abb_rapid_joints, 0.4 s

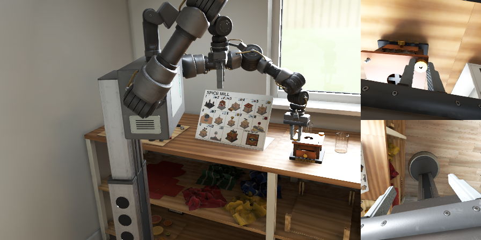R joints 142 7 -89 118 -66 48 -148, 317 -19 468, 0 0 -100, 0 -100 0, 110. L joints 98 17 -135 61 -54 26 -156, 652 284 111, 0 0 -100, -90 43 0, 24. Torso joints 824. Base. Camera 403 -1285 755, -19 93 -33, 98 18 -6
T_ROB_R: MoveAbsJ [142.1,7.3,-89.2,118.0,-66.1,47.9,-148.1], vmax, fine, tool0;
T_ROB_R: g_MoveTo 110.0;
T_ROB_L: MoveAbsJ [98.0,16.9,-135.2,61.4,-54.1,26.1,-155.6], vmax, fine, tool0;
T_ROB_L: g_MoveTo 24.4;
Set_torso [823.6];
Set_base [0.0,0.0,0.0];

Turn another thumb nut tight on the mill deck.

T_ROB_L: MoveAbsJ [98.1,16.9,-135.2,61.3,-54.2,26.3,-155.7], vmax, fine, tool0;
T_ROB_L: g_MoveTo 39.4;
